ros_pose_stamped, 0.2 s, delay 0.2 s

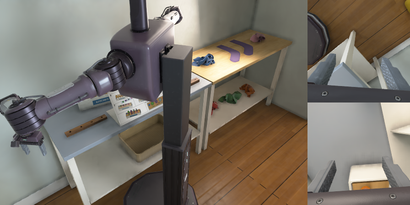R 347 -504 149, 0 0 -100, -73 69 0, 76. L 463 368 157, 0 0 -100, 96 28 0, 75. Base. Camera -375 843 985, 33 -73 -59, -92 -39 -4
right_pose: {position: {x: 0.3465, y: -0.5040, z: 0.1488}, orientation: {x: -0.396, y: 0.918, z: 0.002, w: 0.002}}
right_gripper: {position: 0.0764}
left_pose: {position: {x: 0.4629, y: 0.3679, z: 0.1568}, orientation: {x: 0.601, y: 0.799, z: -0.001, w: 0.001}}
left_gripper: {position: 0.0745}
base: {forward: 0.0000, left: 0.0000, turn_left: 0.000}

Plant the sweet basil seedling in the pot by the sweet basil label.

right_pose: {position: {x: 0.2787, y: -0.5979, z: 0.1555}, orientation: {x: -0.395, y: 0.919, z: 0.001, w: 0.000}}
left_pose: {position: {x: 0.4631, y: 0.3678, z: 0.1568}, orientation: {x: 0.601, y: 0.799, z: -0.001, w: 0.001}}
base: {forward: 0.0000, left: -0.0001, turn_left: 0.000}
